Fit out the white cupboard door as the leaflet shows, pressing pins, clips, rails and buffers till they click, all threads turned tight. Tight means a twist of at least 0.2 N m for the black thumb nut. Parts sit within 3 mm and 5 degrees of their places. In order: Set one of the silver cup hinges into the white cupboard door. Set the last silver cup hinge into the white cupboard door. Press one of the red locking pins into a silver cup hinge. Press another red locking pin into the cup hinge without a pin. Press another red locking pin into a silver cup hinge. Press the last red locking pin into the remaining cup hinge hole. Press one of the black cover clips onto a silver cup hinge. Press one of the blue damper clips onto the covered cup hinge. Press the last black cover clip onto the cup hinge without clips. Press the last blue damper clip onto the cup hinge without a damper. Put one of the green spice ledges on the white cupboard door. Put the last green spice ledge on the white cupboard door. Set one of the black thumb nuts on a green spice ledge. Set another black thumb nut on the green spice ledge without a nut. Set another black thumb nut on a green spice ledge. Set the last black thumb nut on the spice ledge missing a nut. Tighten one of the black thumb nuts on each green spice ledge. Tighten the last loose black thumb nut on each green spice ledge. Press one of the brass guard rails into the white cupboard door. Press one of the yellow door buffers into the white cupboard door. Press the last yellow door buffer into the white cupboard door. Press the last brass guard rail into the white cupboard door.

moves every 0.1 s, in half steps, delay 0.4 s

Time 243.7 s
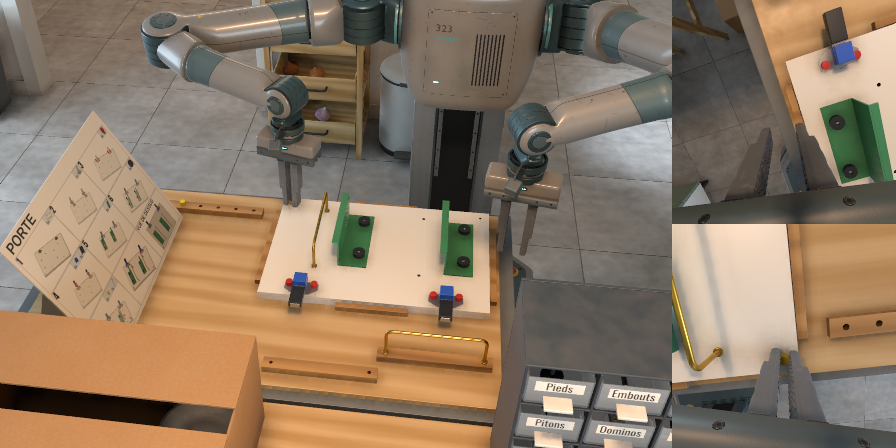C539 R476770601500600500408500539011e410697654 L583748538500600500405500531031e664663557

R501496503499500502510
hold
R501494503
R502478501
R499458502
R482448502
R456448503
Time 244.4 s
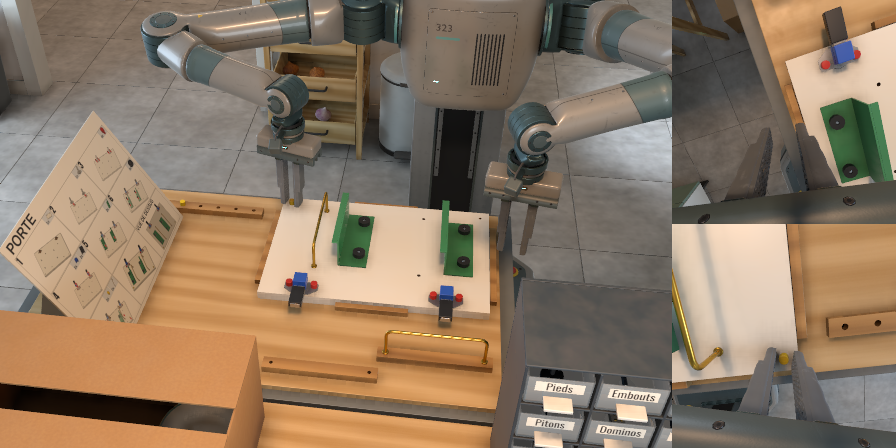C539 R476770601499600500408499539021e410697654 L583748538500600500405500531031e664663557

R414458503
R376468502500502500503
R348480502
R333490503500500500500
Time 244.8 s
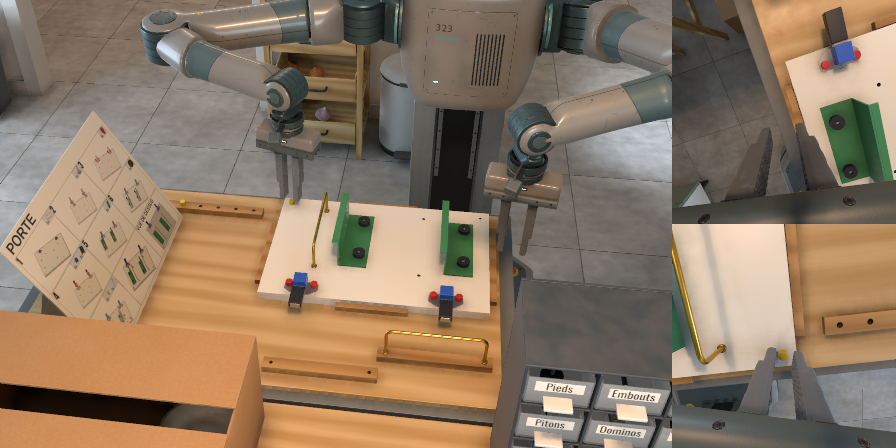C539 R474764601499600500408499539021e409695657 L583748538500600500405500531031e664663557

R327500503
R327508503
R339516503
R358522504499500502503
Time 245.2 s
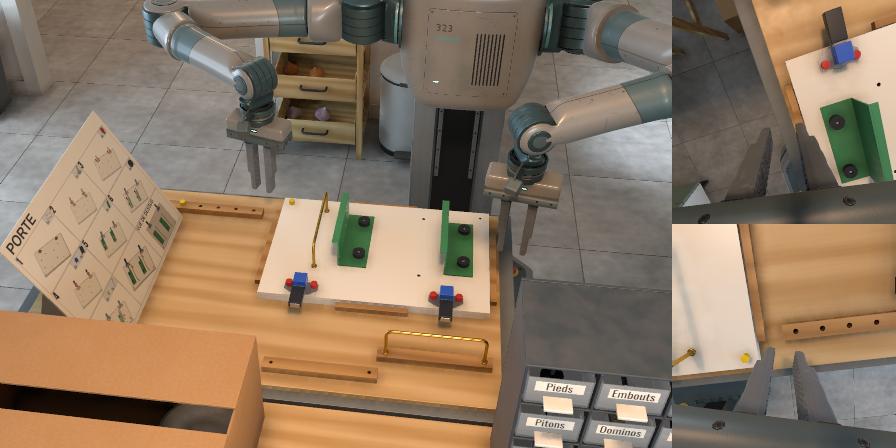C539 R454759601500600500408500539024e408692675 L583748538500600500405500531031e664663557

R397526503
R435528502
R470520502
hold
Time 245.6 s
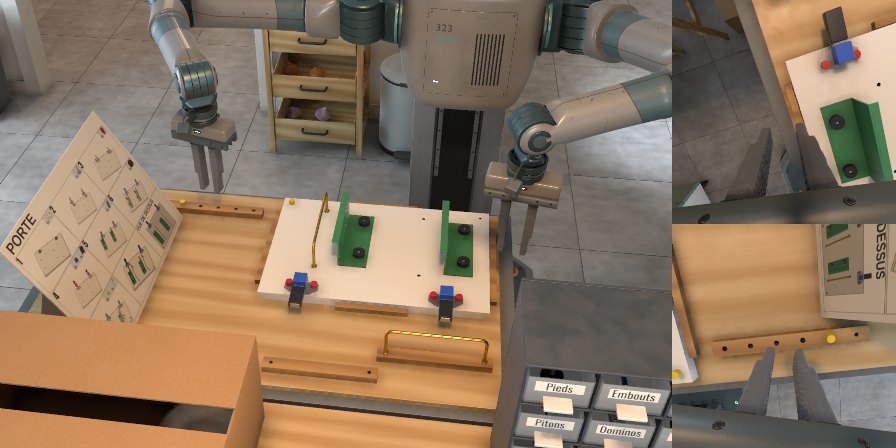C539 R426761602501600500408501539024e409691686 L583748538500600500405500531031e664663557

hold
hold
hold
hold
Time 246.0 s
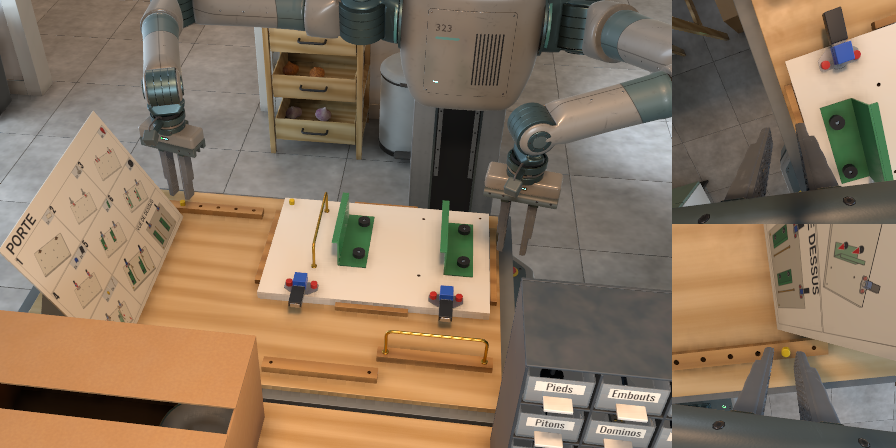C539 R415765602501600500408500539027e409691687 L583748538500600500405500531031e664663557

hold
R504510501
R504522501
R505530504
R503528503
R503518503
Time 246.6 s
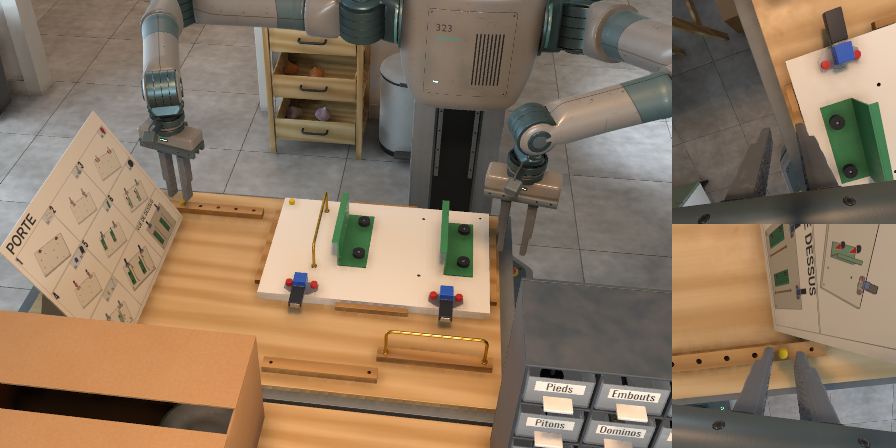C539 R415765602500600500408500539027e409691687 L583748538500600500405500531031e664663557

hold
hold
hold
R502498501
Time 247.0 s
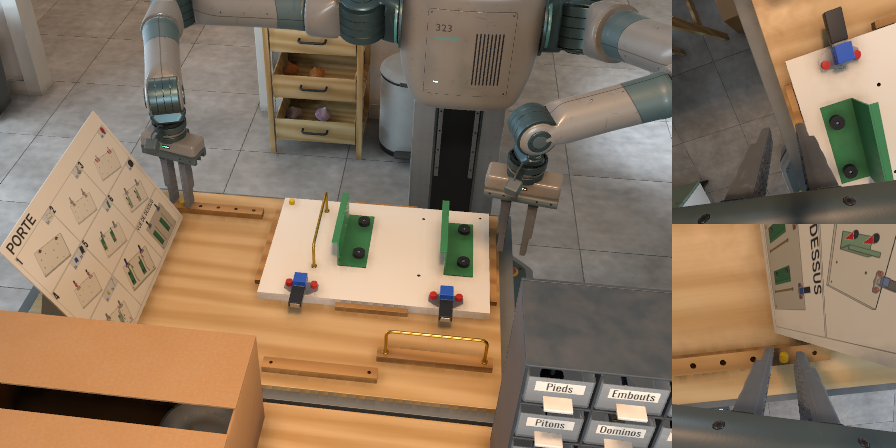C539 R415770602500600500408500539027e409691686 L583748538500600500405500531031e664663557

hold
R502498501499500502473
hold
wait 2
R501488503
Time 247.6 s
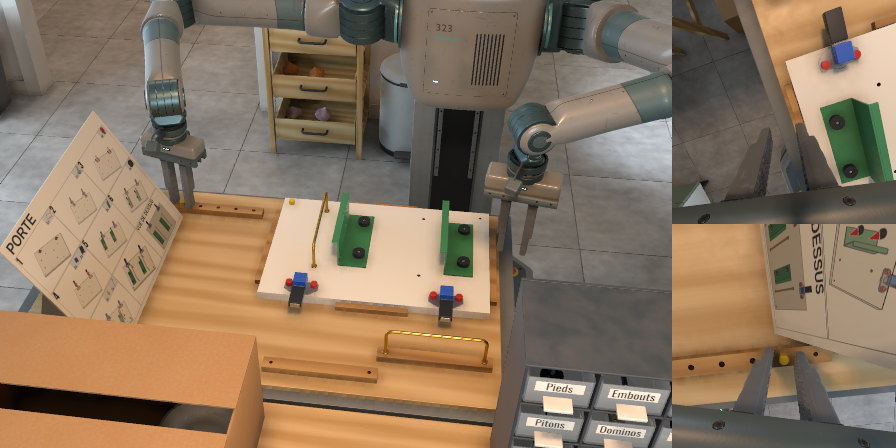C539 R415771602500600500408500539024e409691686 L583748538500600500405500531031e664663557

R502472501
R514458497
R534452489
R564450476
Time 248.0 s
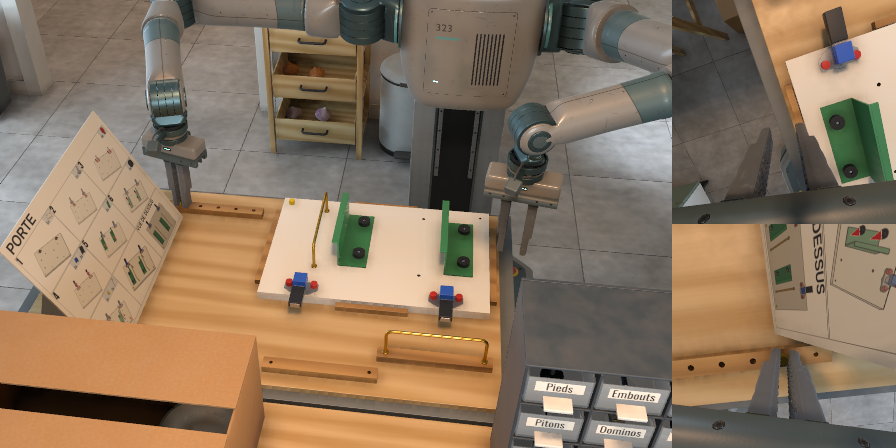C539 R415771602499600500408499539011e409691686 L583748538500600500405500531031e664663557

R597450463
R625450454
R646452451e496504401 Le496500499
R656454452501500498500
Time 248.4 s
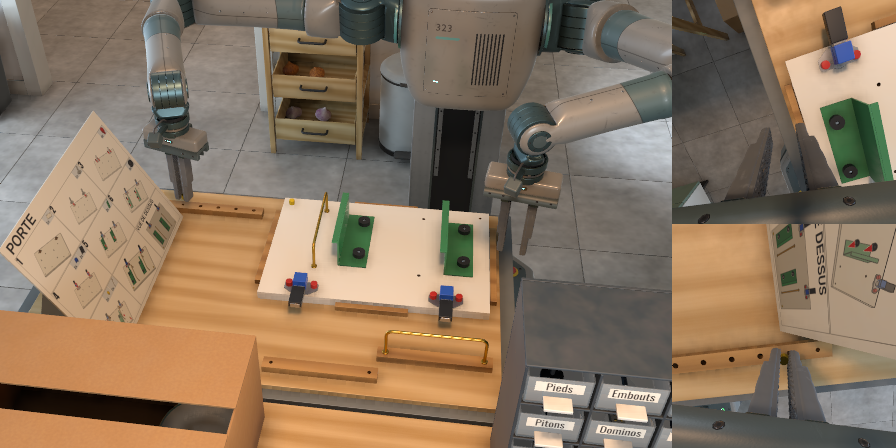C539 R420764600499600500408499539011e409691685 L583748538500600500405500531031e664663557

R661454455
R669458457
R669462464
R669466468
